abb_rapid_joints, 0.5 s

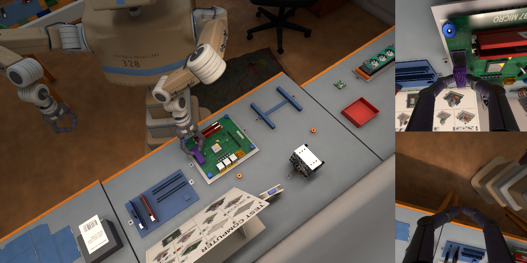R joints 140 50 -126 129 -74 25 27, 309 -333 990, 0 0 -100, -71 70 0, 1, tips 0 -10 142, 0 8 146. L joints 112 -5 -126 114 -72 -15 142, 406 156 872, 46 23 -86, -44 90 0, 15, tips 0 15 145, 0 -17 146. Torso joints 471. Base. Camera 850 220 1866, -47 -5 -88, 6 99 -8
T_ROB_R: MoveAbsJ [140.4,49.9,-126.1,129.0,-74.3,24.9,27.4], vmax, fine, tool0;
T_ROB_R: g_MoveTo 1.5;
T_ROB_R: Set_thumb [0.0,-10.0,142.3];
T_ROB_R: Set_index [0.0,8.1,145.9];
T_ROB_L: MoveAbsJ [112.0,-4.9,-126.0,113.7,-71.9,-14.7,142.0], vmax, fine, tool0;
T_ROB_L: g_MoveTo 15.3;
T_ROB_L: Set_thumb [0.0,14.9,145.4];
T_ROB_L: Set_index [0.0,-17.1,146.3];
Set_torso [471.0];
Set_base [0.0,0.0,0.0];

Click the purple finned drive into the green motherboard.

T_ROB_R: MoveAbsJ [140.6,50.0,-126.1,128.9,-74.4,25.1,27.3], vmax, fine, tool0;
T_ROB_R: g_MoveTo 0.0;
T_ROB_R: Set_thumb [0.0,20.2,121.2];
T_ROB_R: Set_index [0.0,-33.3,108.7];
T_ROB_L: MoveAbsJ [110.4,-7.6,-127.3,110.9,-71.5,-13.5,145.9], vmax, fine, tool0;
T_ROB_L: g_MoveTo 0.6;
T_ROB_L: Set_thumb [0.0,-7.3,134.0];
T_ROB_L: Set_index [0.0,16.7,128.0];
Set_torso [470.0];
Set_base [0.0,-0.2,0.0];
